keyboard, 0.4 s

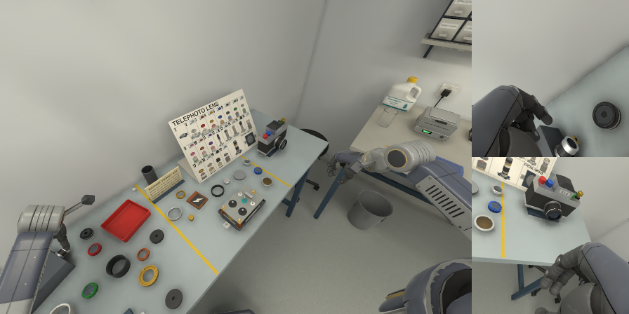R 345 510 411, 0 100 0, -28 0 96, 21, tips 14 29 124, 23 64 125, 7 65 125, -10 40 66, -21 39 60. L -560 619 239, -12 97 -20, 85 0 -52, 35, tips 15 -13 124, 15 -81 126, 7 -44 74, -10 -40 66, -21 -39 59. Base. Camera 702, 0 71 71, 100 0 0

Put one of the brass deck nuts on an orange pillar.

L> a13 f13 s9 k1 q7 j1
